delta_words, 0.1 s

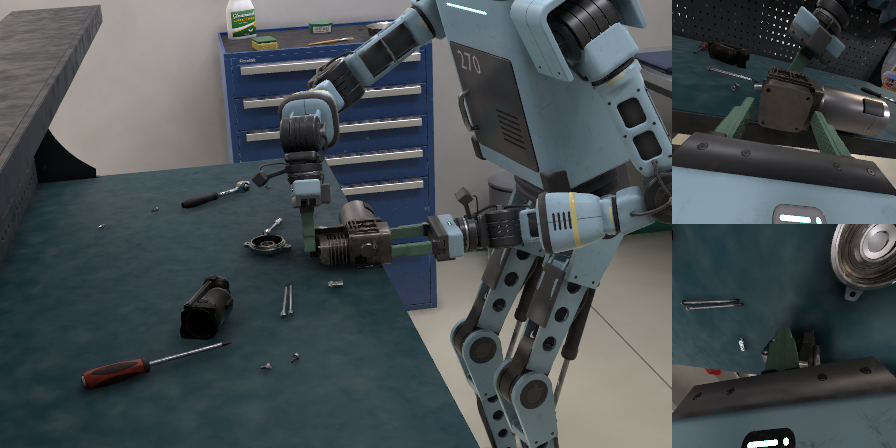R -84 657 1689, 3 94 -35, -12 35 93, 0. L 75 661 1696, -99 3 -10, -10 0 100, 80. Base. Camera 697, -2 34 94, 100 5 0

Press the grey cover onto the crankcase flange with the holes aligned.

R left 2 up 7 tipaway 0 L right 8 up 1 away 1 B500500500
